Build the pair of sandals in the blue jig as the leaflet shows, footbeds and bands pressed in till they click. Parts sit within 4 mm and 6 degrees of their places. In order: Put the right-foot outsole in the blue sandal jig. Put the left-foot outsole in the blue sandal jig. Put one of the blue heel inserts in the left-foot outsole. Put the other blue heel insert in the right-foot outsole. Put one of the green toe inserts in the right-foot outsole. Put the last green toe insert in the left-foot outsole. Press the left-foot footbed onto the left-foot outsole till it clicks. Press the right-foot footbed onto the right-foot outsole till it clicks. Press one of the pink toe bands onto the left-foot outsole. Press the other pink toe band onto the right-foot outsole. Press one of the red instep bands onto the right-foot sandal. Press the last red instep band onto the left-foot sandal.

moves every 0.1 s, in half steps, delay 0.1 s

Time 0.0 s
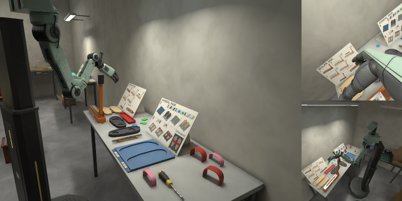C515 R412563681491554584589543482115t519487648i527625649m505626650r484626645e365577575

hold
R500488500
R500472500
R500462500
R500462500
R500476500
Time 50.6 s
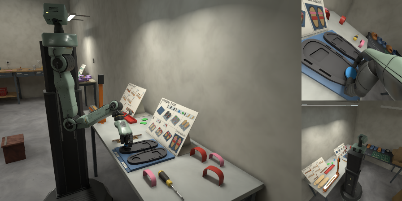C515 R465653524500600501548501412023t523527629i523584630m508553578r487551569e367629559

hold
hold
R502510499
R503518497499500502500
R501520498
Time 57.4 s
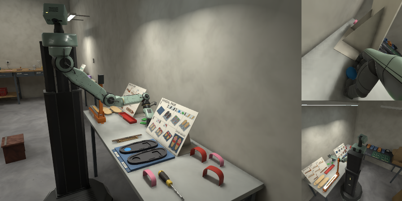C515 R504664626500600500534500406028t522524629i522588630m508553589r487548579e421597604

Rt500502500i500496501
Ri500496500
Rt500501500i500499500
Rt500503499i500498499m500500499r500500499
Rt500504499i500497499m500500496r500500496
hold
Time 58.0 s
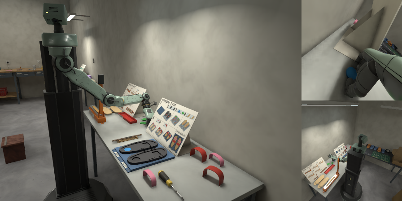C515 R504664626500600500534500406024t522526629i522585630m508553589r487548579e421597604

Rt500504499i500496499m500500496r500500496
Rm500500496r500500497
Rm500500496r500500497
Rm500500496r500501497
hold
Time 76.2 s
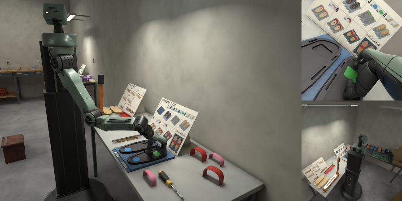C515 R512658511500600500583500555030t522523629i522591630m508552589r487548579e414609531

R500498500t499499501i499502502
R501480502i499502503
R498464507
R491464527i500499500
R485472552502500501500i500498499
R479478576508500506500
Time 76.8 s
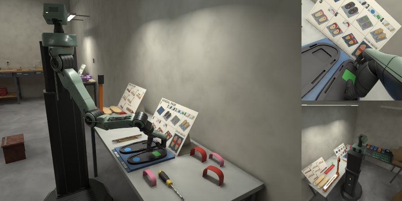C515 R511652513501600500584500555032t521522630i521593633m508552590r487548579e413610532

R475480592513500511500i500499500
R475482598516498512500i500499500
R473482599515498510500
R471484599510500506500
R471486601505500503500
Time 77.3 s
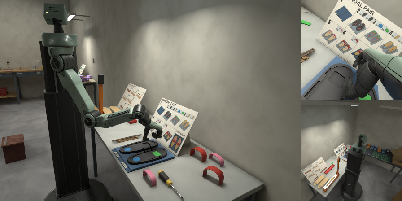C515 R504647538493599510583500555031t521522630i521591632m508552590r487548579e409615541

R471484601
R471486601
R471488601
R471488601502498501500
R469488601502492501500
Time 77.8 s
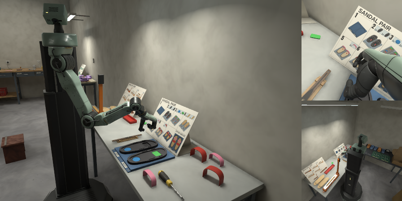C515 R495642569492599512583500555031t521522630i521591632m508552590r487548579e399621555

R471488601502486499500
R471492601502478499500
R474494602501472502500
R476500604501470502500
R480506603502470499500
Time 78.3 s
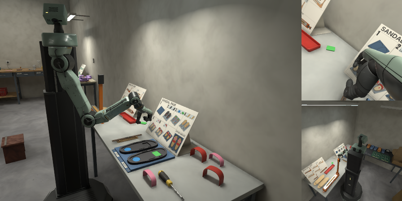C515 R488640595490599510573501568031t521522630i521591632m508552590r487548579e398622562

R486516603502468499500
R495524603501470498500
R502530601498470492500
R506536600494470487500
R510540597493476483500
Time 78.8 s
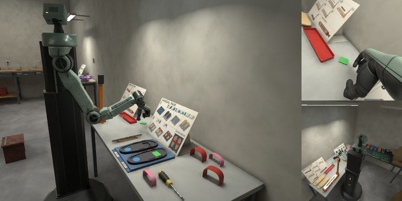C515 R485645624490599505550501586031t521522630i521591632m508552590r487548579e402619571

R510542592493482483500
R509538572497488488500
R509532547
R506518523
hold
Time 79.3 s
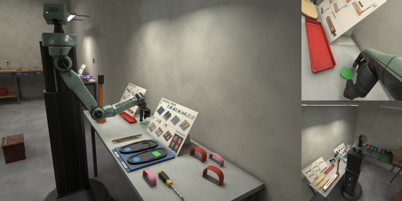C515 R488656645499600499537501593031t521522630i521591632m508552590r487548579e405616581

hold
hold
hold
hold
R499518498
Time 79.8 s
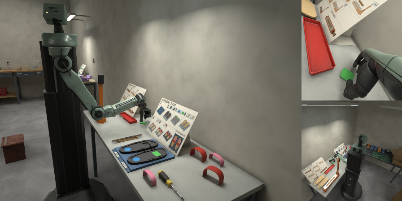C515 R488656646500600500537500593031t521522630i521591632m508552590r487548579e405616581

R499534498501500498500
R499536498
R500528500
R500514500
hold
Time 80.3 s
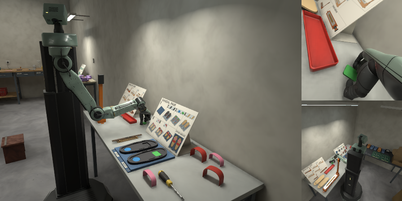C515 R488664646501600501537499593031t521522630i522590632m508552590r487548579e404617580

R498504499t501502499i500498499
Rt501505499i501495499
hold
Ri501496500
Ri500495500
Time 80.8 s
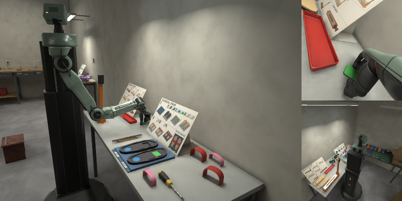C515 R488664646501600501537499593024t522526629i522586630m508552590r487548579e403617580

Rt500502500i500495500
Rt500504500
Rt500500499i500499500
Rt501502499i501497499m500500498r500500498
Rm500499496r500500496
Rt501504499i501496499
Rt500504499m500500496r500500496
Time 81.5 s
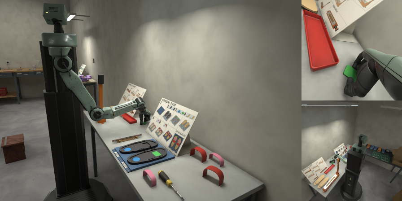C515 R488664646501600500537499593020t523528629i523582630m508552587r487548577e403617580

Ri500496499m500500496r500500497
Rm500500496r500500497
Rm500500496r500501497
R500498500
R500488500m500501497r500501498
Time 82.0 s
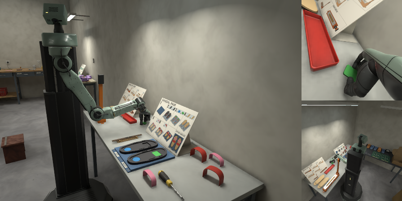C515 R488664646501600500537499593020t523529629i523583630m508552581r487549572e403617580

R501476502
R500470500m500501498r500501498
R499468496
R495460483501500502500
R491452465501500504500
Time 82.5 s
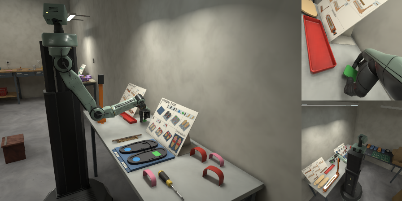C515 R487657645501600500537499593020t523529629i523583630m508553578r487550569e404617580

R486452440503504510500
R484458417506510515500
R487466404507516519500
R491472399508522521500
R495480396510526520500
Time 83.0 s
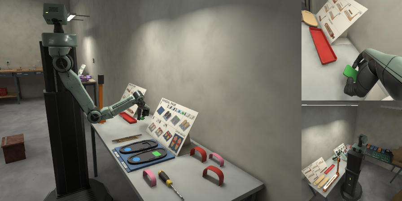C515 R484645625490599506546499589020t523529629i523583630m508553578r487550569e402619572

R499488395510528520500
R502494394509528518500
R507498395508528514500
R511502395504526507500
R513506395498526501500
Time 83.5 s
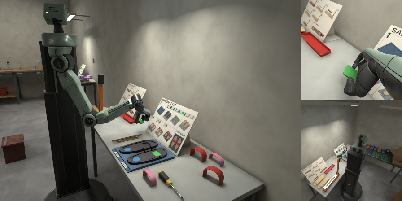C515 R483642597480596520568499574020t523529629i523583630m508553578r487550569e399621561

R514510399493528496500
R515512401487528491500
R517514402483526490500
R520516404480524489500
R522520403480518489500
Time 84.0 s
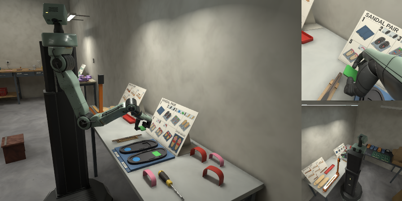C515 R488645569490598515584500554020t523529629i523583630m508553578r487550569e394623554

R523522403478512489500
R526524406481506491500
R526526410485502492500
R520524428
R514522451496500499500
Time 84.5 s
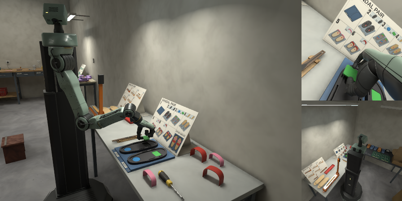C515 R495652541500600501588500548020t523529629i523583630m508553578r487550569e394622549

R508512475
R502502491
hold
hold
R501510502498500499500
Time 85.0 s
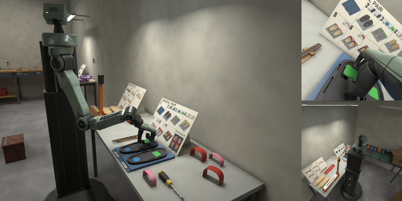C515 R496654538500600500588500548020t523529629i523583630m508553578r487550569e395622547

R501520502
R498524501
R500520500t500502499
R500512500t500501500i500499500
Rt500499500i500501500
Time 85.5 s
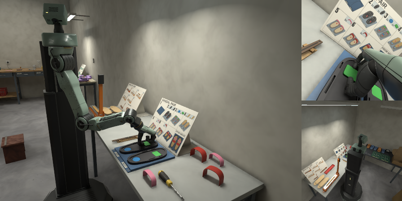C515 R496659538500600499588500548020t523529629i523582630m508553578r487550569e394622548

hold
Rt500499499i500501500
Rt500499500i500502501
Rt500497500i499504501
R500502500t500494501i499508501m500499503r500499503
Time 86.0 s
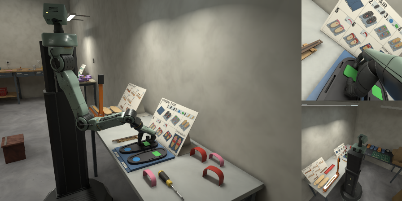C515 R496659538500600499588500548023t523527629i523583630m508553578r487550569e394623548

Rt499495500i498508501m500500507r500499506
R500502500500502500500t500498500i499508501m500499508r500499507
Rt499500499m500500507r500499507
R500504500500500500500m500500505
Rt500501500
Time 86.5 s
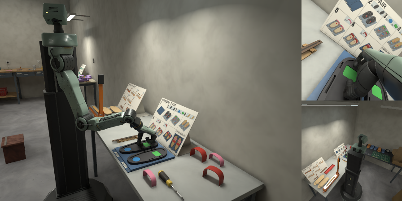C515 R496658538501600500588500547031t522522629i522591630m508552587r487549578e393623548

Rr500500501
Ri499501501m500500501r500500501
R500500500
R500484500i500501501
R502464501t499497503i499503504
R510444506t498494509i498504509
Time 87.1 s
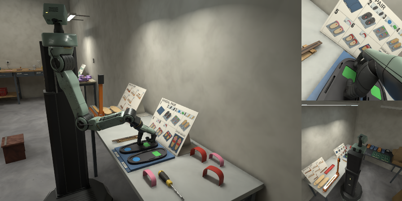C515 R496656538501600500588499547030t522523629i521592631m508552589r487548580e393623548

R516434512t496492514i498506513
R522430519502500501500t498492514i499506514
R525434524505500505500t501492510i500504509
R522446521507500504500t501490506i500507505
R514464515507500504500t501492502i500507501
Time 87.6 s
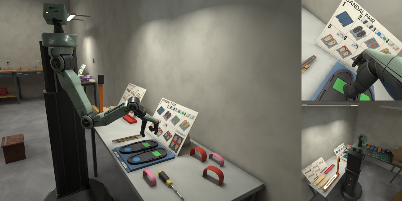C515 R501638543499600502588500547048t520510647i519602649m508552589r487548580e402619547

R506480509i500506501
hold
Rt499499500
hold
hold
R500494500e502494499
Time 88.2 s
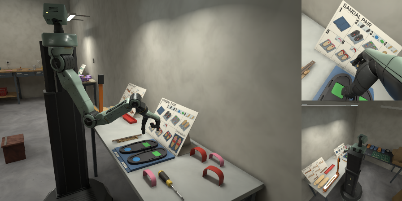C515 R503635545498600504588500547058t519504649i519609650m508552589r487548580e406617546

R500480500e502480499
R500466500e500466500
R500456500e502458499
R500448500e504456499
R500450500e504456499
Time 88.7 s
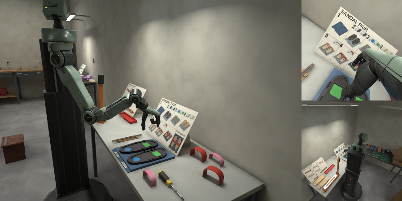C515 R503626545498600504588500547058t519504649i519609650m508552589r487548580e407610546

R500458500e500458500
R500460500e500458500
R500460500e500458500
R500458500e502458499
R500460500e500460500
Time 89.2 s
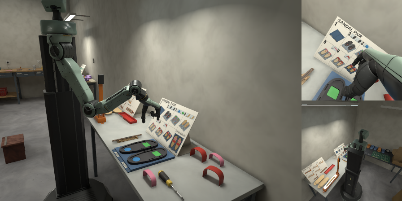C515 R503614545498600504588500547058t519504649i519609650m508552589r487548580e407598546

R500460500e500460500
R498462501e500460500
R498460501e500460500
R500464500e500460500
R499472498e496462501
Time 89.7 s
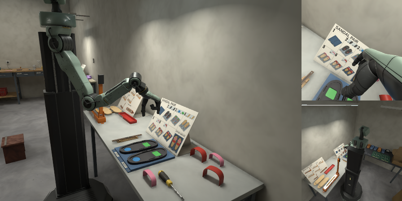C515 R503603545498600504588500547058t519504649i519609650m508552589r487548580e407587546

R499484498e496476501
R500494500
hold
hold
hold
hold
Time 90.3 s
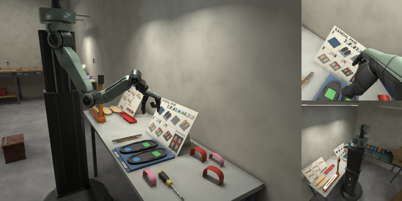C515 R503600544498600504588500547058t519504649i519609650m508552589r487548580e407582546

B496500506
B489500516
B481500528
R498498509 B475499538
B469499547
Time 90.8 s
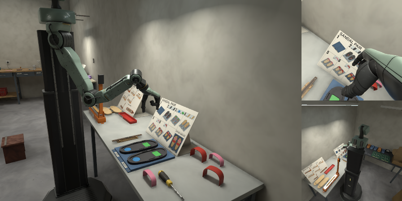C515 R501600563497600505584500554058t519504649i519609650m508552589r487548580e405582557

B464498552
B461498557
R498498501500498500500 B460498559
B460498559
B461498558
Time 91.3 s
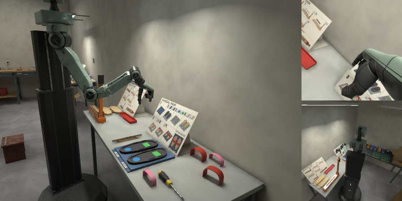C515 R490600609496600504571500570058t519504649i519609650m508552589r487548580e398582580

B464498553
B469498546
B475499537
B482499526
B489499516
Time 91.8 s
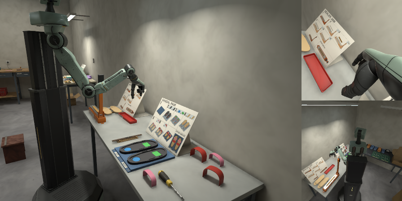C515 R472600648496600503558500582058t519504649i519609650m508552589r487548580e386582605

R502500493 B495500505
R503500495 B495500493
B489500481
B481500470
R494498502500502500500 B475501460
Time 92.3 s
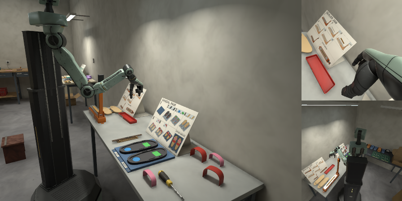C515 R469600647495600503559500581058t519504649i519609650m508552589r487548580e382582608

R494498500 B470501451
B465501445
R501500498 B462502441
B461502437
B461502439
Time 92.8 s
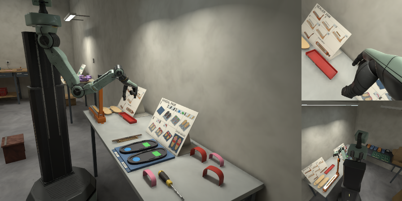C515 R457600625496600504576500565058t519504649i519609650m508552589r487548580e363582607

B462502441
B465502444
B469502451
B474501460
R502500499 B480501471
